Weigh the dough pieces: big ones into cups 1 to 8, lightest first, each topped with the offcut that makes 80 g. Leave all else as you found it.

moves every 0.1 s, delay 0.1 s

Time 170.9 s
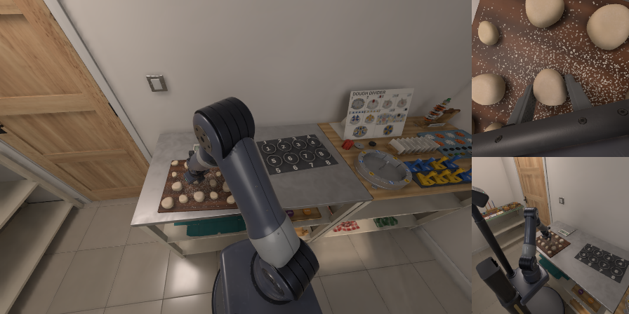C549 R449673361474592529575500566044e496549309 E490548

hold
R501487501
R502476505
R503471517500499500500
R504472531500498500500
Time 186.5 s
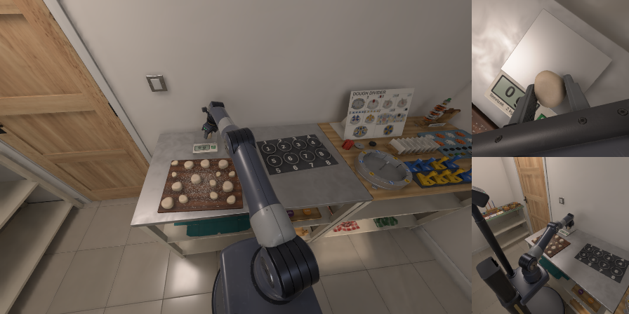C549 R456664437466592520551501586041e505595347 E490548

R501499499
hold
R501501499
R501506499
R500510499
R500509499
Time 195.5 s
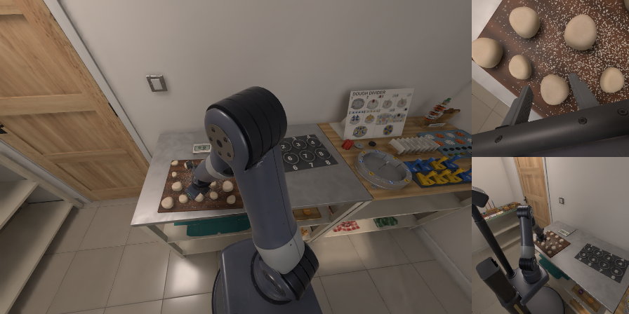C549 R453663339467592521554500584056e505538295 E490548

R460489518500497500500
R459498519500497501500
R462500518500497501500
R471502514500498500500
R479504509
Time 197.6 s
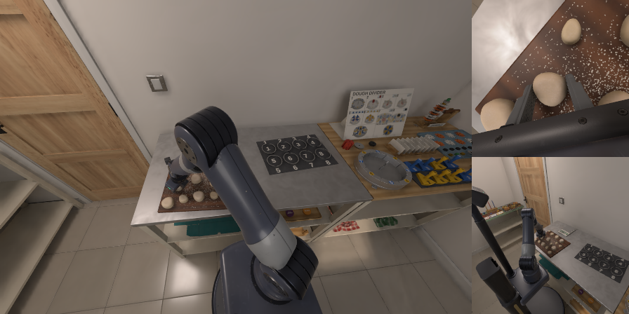C549 R428673350465592519548500588046e488552305 E490548

R501500499500500500497
R501500499500500499497
R501500499500500499497
R501500499500500500497
R501500499500500500497
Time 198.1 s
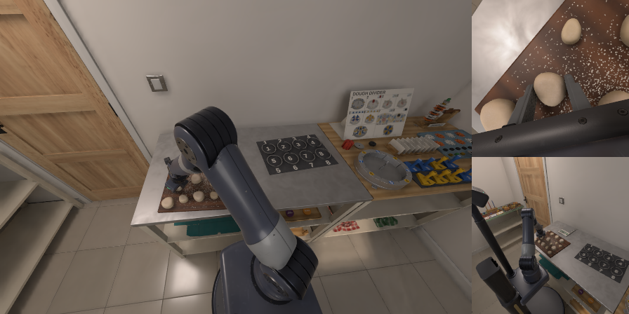C549 R428673350466592519548500587043e487552305 E490548

R501500499500500500497
R501500499499500500497
hold
R501500500500500500500
hold
R501498500
R502488501
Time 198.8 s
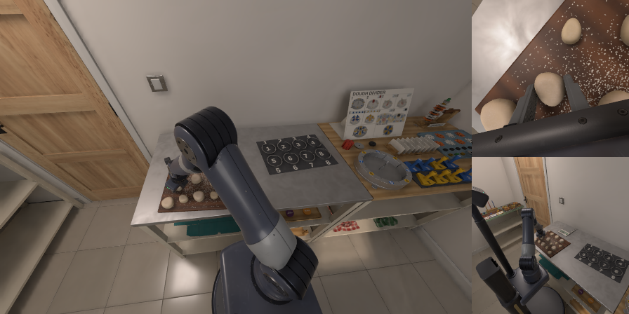C549 R428673350466592519549500587041e487552306 E490548

R503476506
R508469519
R512471531
R515479541
R516489546
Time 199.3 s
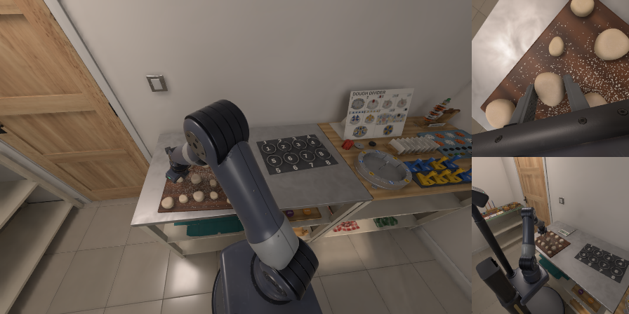C549 R430662358466592519548500587041e494548305 E490548

R517496548500501500500
R517498548
R517499548
R518499549
R518499548501501500500
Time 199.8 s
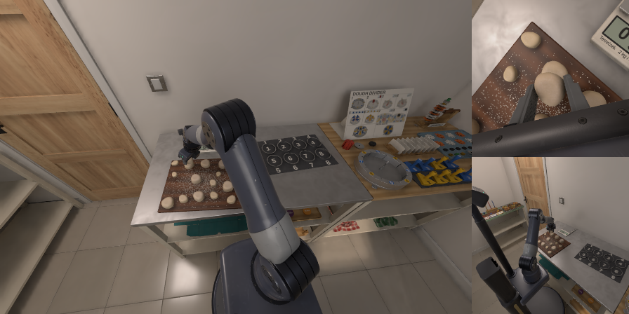C549 R439659385466592519549500587041e498554318 E490548

R517499548
R517499548500501500500
R517499548
R517499548
R517499547501501500500
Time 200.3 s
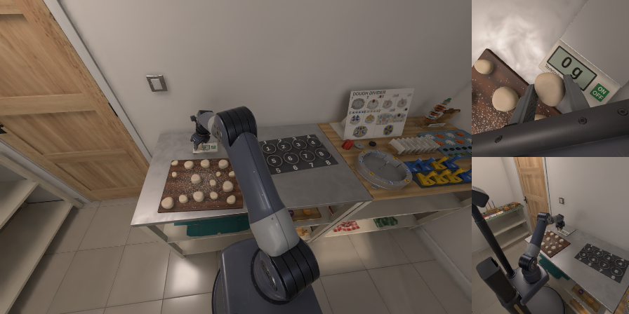C549 R447659412466592519550500587041e501567332 E490548

R516501544
R515504540
R511509531
R507510520
R504506510
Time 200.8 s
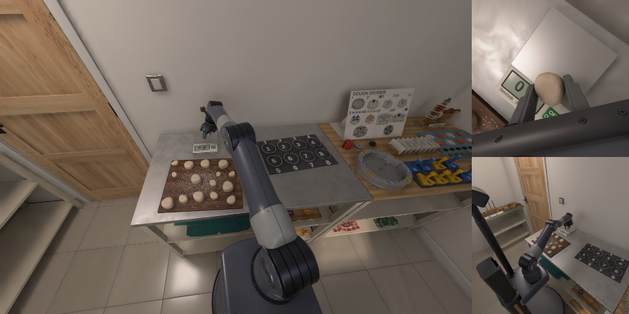C549 R455662434467592519551500586041e504590345 E490548

hold
hold
hold
hold
hold
hold
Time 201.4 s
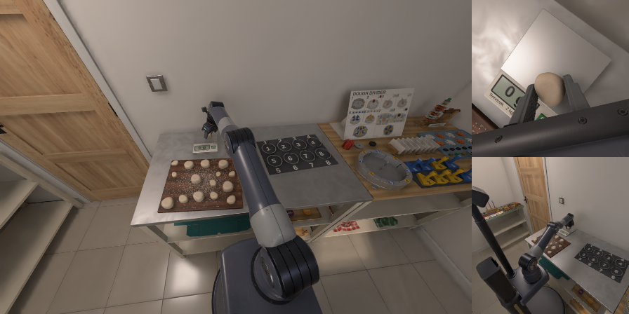C549 R456664437466592520551500586041e504595347 E490548

R501498498
hold
hold
hold
R500505499
R500510499
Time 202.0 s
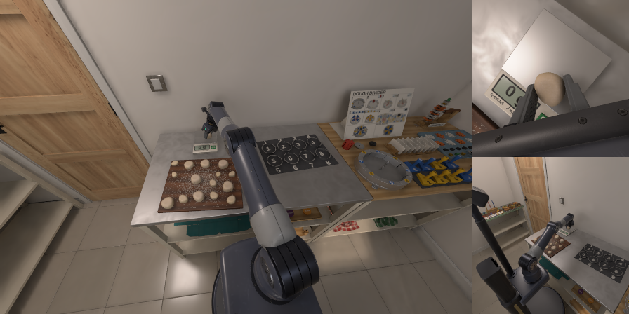C549 R456663437466592520551500586041e504594347 E490548

R500510499
R501507499
R501505499
R501502499500500500516
R501500499
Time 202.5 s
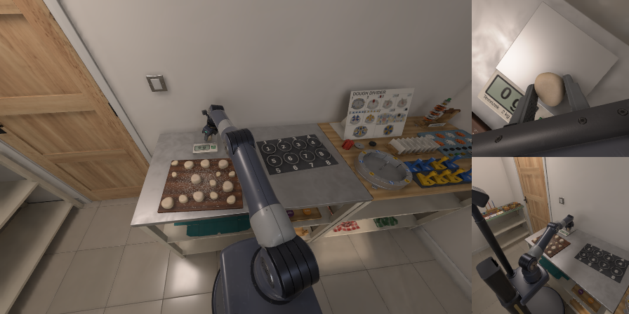C549 R455668437466592520551500586041e504596347 E490548

hold
hold
hold
hold
hold
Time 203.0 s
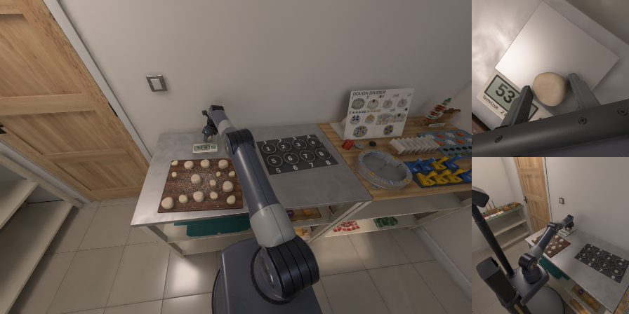C549 R455669437467592520551500586057e504596347 E490548

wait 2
R501499499500500501497
hold
R501499499500500500497
hold
R501500499500500500497
hold
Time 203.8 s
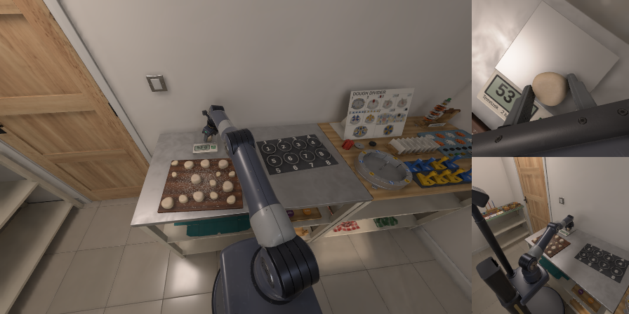C549 R455669437466592520551500586051e504596347 E490548

R501499499500500500497
hold
R501499499500500500497
hold
R501499499500500500497
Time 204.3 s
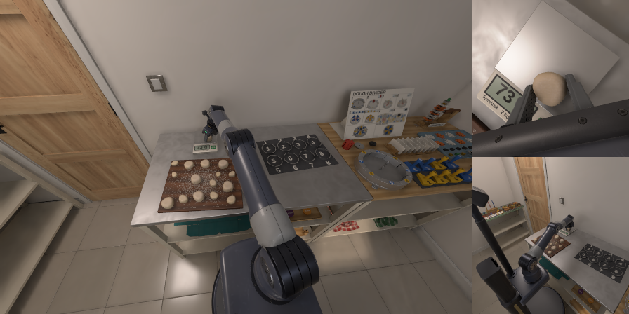C549 R455669437466592520551500586046e504596347 E490548

R501499499500500500497
R501499499500500500497
R501499499500500500497
R501499499500500500497
R501499499500500500497
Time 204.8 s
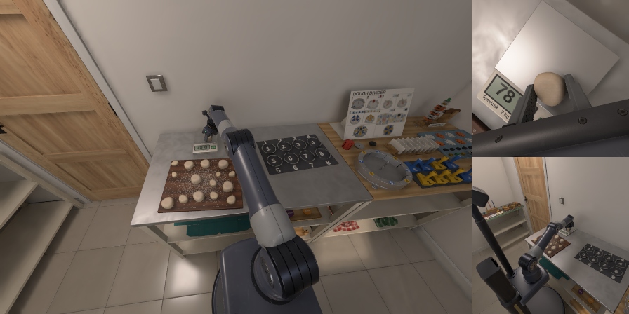C549 R455669437466592520551500586043e504596347 E490548

R501499499500500500497
hold
hold
R499487494
R496476487
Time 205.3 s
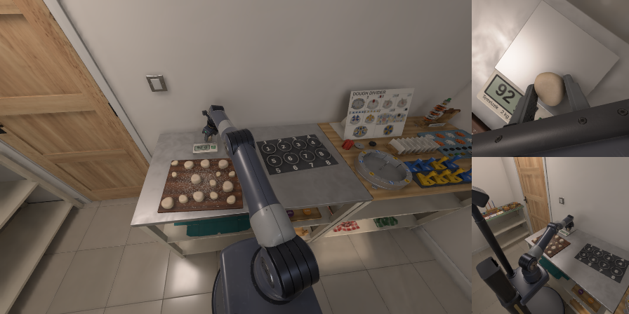C549 R455669437466592520551500586041e504596348 E490548

R491474472
R487481456
R483488447
R483495446
R483499446500499500500
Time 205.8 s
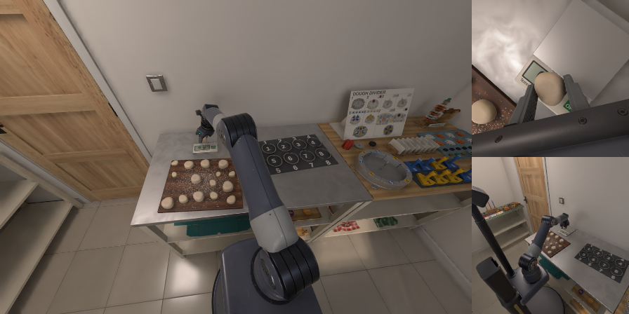C549 R450659420466592520551500586041e502573336 E490548

R484499447
R484499446
R484499446499499500500
R483499446
R483499446
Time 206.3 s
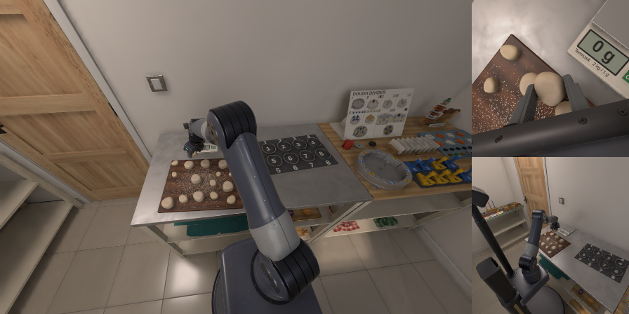C549 R441659390466592520550500587041e498556320 E490548

R483499446500499500500
R484500447
R484502449
R485504453
R489509463
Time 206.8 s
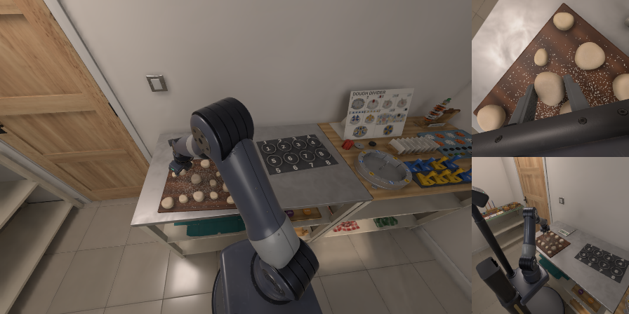C549 R430660359466592520549499587041e494547304 E490548

R493511475
R498508488
hold
R501499500500499501500
hold
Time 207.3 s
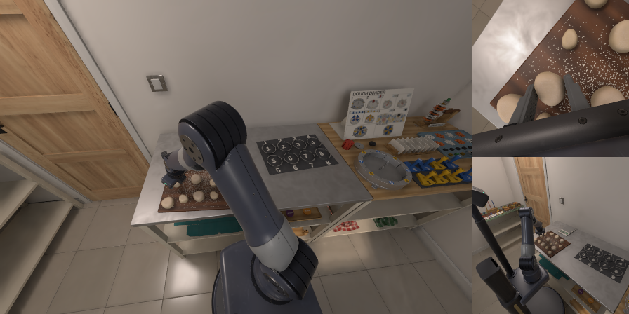C549 R428664350466592519549500587041e492547302 E490548

hold
hold
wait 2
R501500500
hold
R501499500
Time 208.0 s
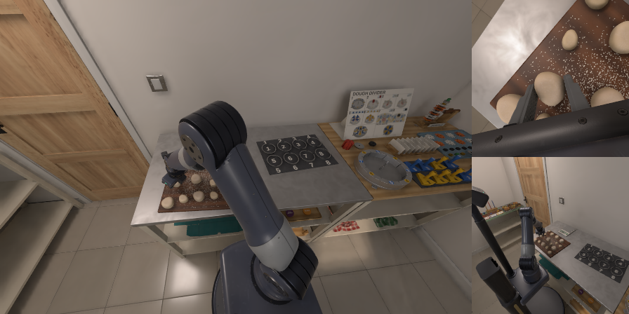C549 R428664350465592519548500588041e492547302 E490548

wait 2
R501510500
R501520500
R501520500
R501515499
R501509499
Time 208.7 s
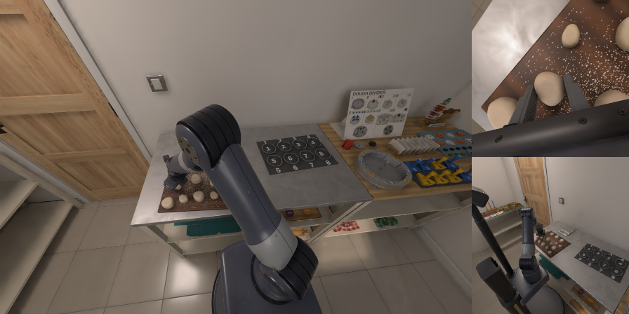C549 R428671350466592519548500588041e488551305 E490548

R501503499500500500514
hold
R501500500
hold
hold
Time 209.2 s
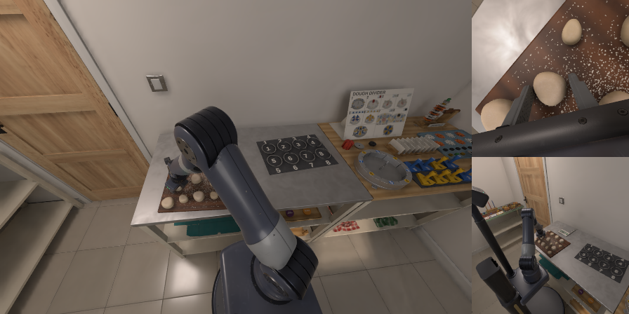C549 R428673350466592519548500588055e487552305 E490548

hold
R502485499
R506471499500501500507
R519465499500505500500
R534468500500509500500
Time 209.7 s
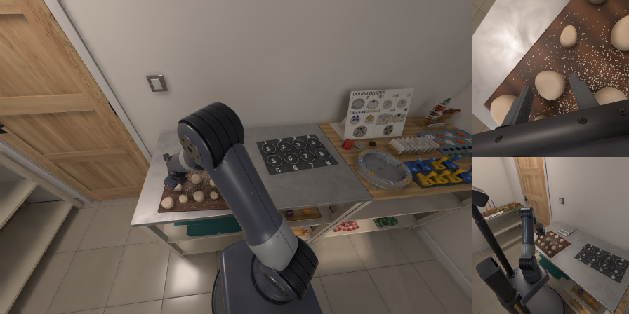C549 R429665350466592520550500587060e491548303 E490548

R548479500500513500500
R555492500500516500500
R557499500500517500500
R558500499500517500500
R558500499500517500500
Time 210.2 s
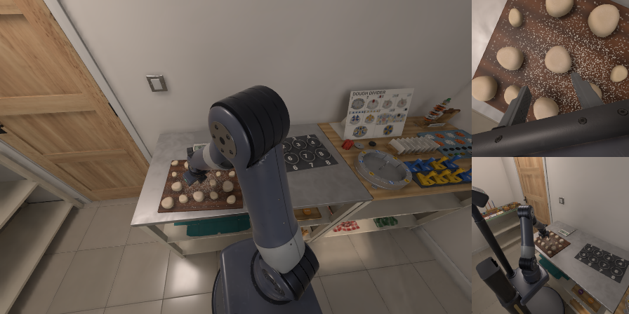C549 R456658351472592528571500570062e506538296 E490548

R558500499500517499500
R556501500500516499500
R552501500500515500500
R541503500500510500500
R529504500500505499500
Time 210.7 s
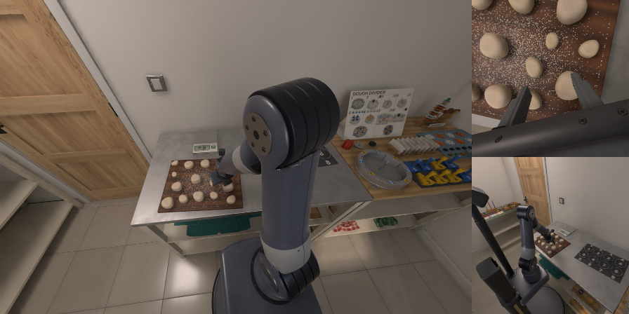C549 R485658351481592535588501547062e518533291 E490548

R517504500
hold
hold
hold
hold
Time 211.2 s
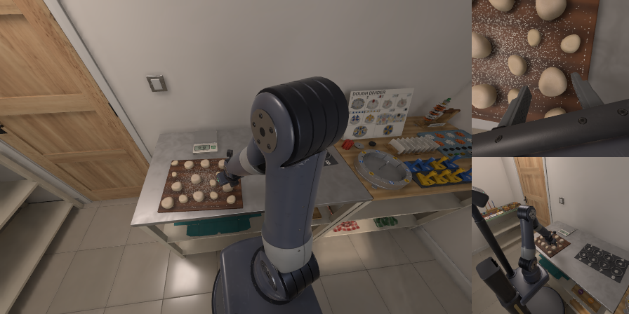C549 R491660351483592535590500544062e521533292 E490548

R500509501
R499519501500500500497
R499523501
R500523500500500501497
R501520500500500501497
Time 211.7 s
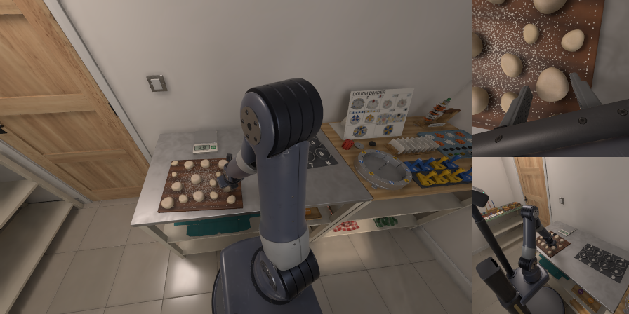C549 R490668351483592535590500545058e517536298 E490548

R501515500500500500497
R501507499500500500497
R501502499500500500497
R501499500500500500497
hold
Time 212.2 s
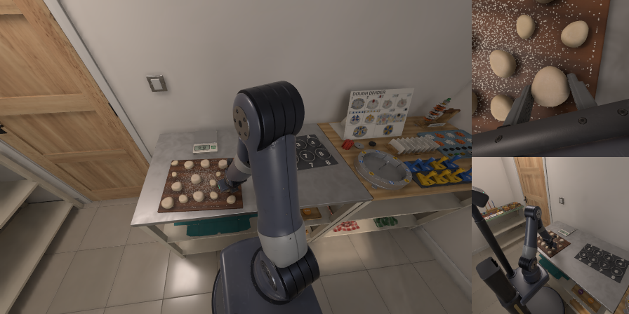C549 R491673351483592535590500545052e514539305 E490548

R500499500500500500497
R500499499500500500497
R501499499500500500497
R501499500500500500497
R501499500501500500497
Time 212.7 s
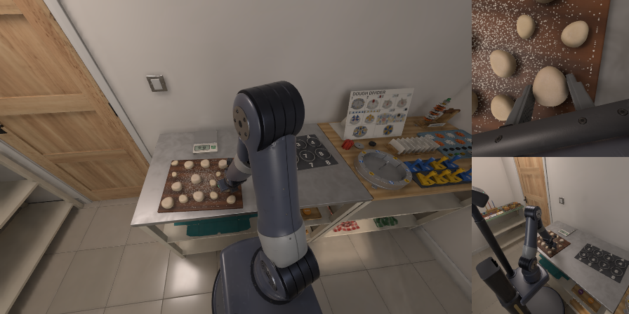C549 R491673351483592535590500544048e514539305 E490548

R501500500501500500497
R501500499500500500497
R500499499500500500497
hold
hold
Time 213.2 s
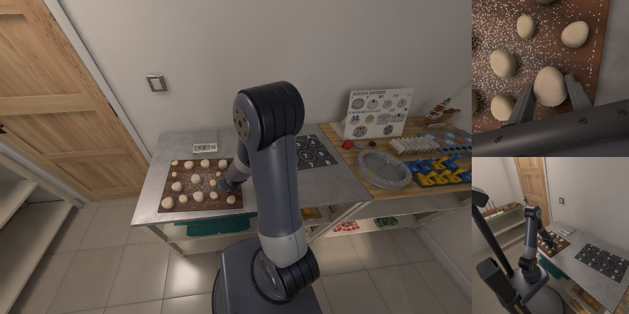C549 R491673351482592535590500545045e514539305 E490548

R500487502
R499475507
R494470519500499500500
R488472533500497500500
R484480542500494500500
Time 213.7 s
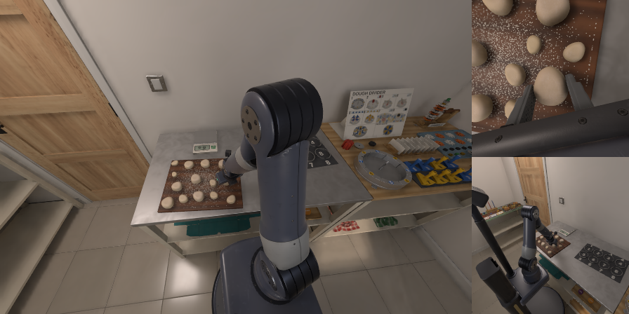C549 R488663357482592535589500546047e517536299 E490548

R482490546500491500500
R482496548500489500500
R481498548500488500500
R482499547500488500500
R482499547500488500500
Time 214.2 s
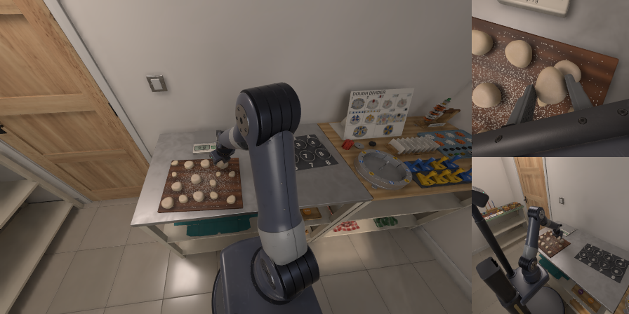C549 R478659383476592530579500562045e515542310 E490548

R482499547501489501500
R481499548501489501500
R482499547501488500500
R481498548501488500500
R481498548501489501500
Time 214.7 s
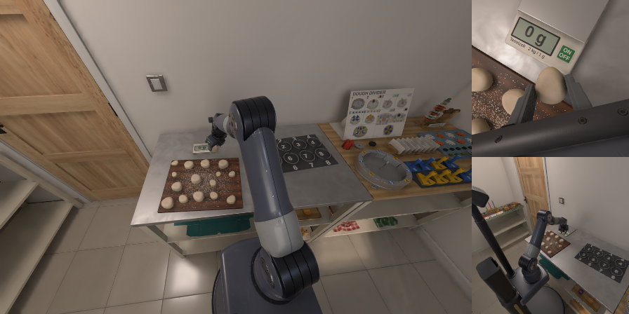C549 R467659409470592524563500578044e511557327 E490548

R482499547500490501500
R484501545501492500500
R485503542501496500500
R488507532
R492510521
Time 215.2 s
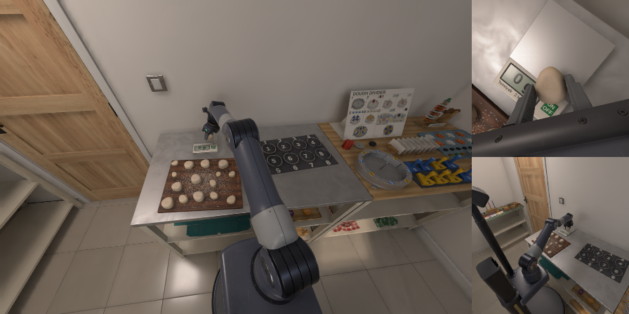C549 R457661433467592519551501586045e506583343 E490548

R496505511502500501500
hold
hold
hold
R501503500
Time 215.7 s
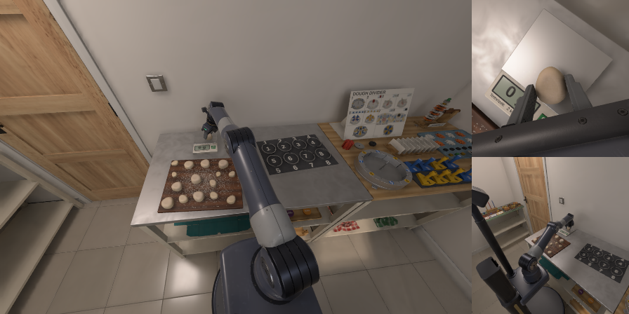C549 R455664437466592520551500586045e504594347 E490548

R501507500
R501506499
R501502499500500500515
hold
hold
